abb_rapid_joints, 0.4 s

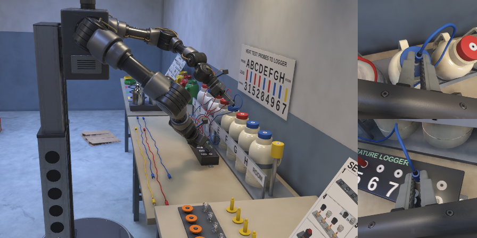R joints 57 30 -111 88 8 -37 84, 585 -117 826, 67 36 -65, 46 -89 -1, 10. L joints 82 11 -107 73 -26 -28 115, 733 2 1012, 68 -34 -65, -44 -90 2, 10. Torso joints 857. Base. Camera 118 -1598 1460, 20 93 -31, 98 -20 5
T_ROB_R: MoveAbsJ [56.7,29.7,-111.0,88.2,8.0,-36.6,83.9], vmax, fine, tool0;
T_ROB_R: g_MoveTo 10.4;
T_ROB_L: MoveAbsJ [82.4,10.9,-107.0,72.7,-26.2,-27.6,115.0], vmax, fine, tool0;
T_ROB_L: g_MoveTo 10.4;
Set_torso [856.7];
Set_base [0.0,0.0,0.0];

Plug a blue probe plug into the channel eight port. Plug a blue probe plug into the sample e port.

T_ROB_R: MoveAbsJ [56.6,29.7,-111.1,87.9,8.1,-36.4,83.9], vmax, fine, tool0;
T_ROB_R: g_MoveTo 22.4;
T_ROB_L: MoveAbsJ [82.4,11.0,-107.0,72.8,-26.2,-27.7,115.0], vmax, fine, tool0;
T_ROB_L: g_MoveTo 22.4;
